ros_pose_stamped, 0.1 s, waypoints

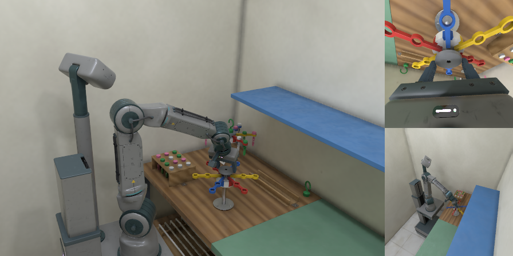R 463 57 183, 38 28 -88, -61 80 -1, 61. Base. Camera -286 -1035 934, 43 81 -40, 89 -46 3
pose: {position: {x: 0.4629, y: 0.0568, z: 0.1828}, orientation: {x: -0.311, y: 0.919, z: 0.074, w: 0.231}}
gripper: {position: 0.0607}
base: {forward: 0.0000, left: 0.0000, turn_left: 0.000}

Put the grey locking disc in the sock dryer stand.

pose: {position: {x: 0.4632, y: 0.0568, z: 0.1748}, orientation: {x: -0.317, y: 0.917, z: 0.074, w: 0.232}}
gripper: {position: 0.0507}
